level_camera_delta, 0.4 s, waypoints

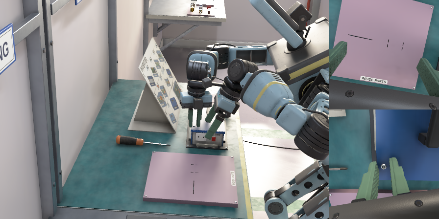R 134 809 1659, 0 100 1, 99 0 16, 18. L 160 691 1396, -43 90 3, 8 0 100, 110. Base. Camera 877, 1 41 91, 100 -3 0

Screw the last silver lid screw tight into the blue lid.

R502463511500498500540 L500500500 B501501500
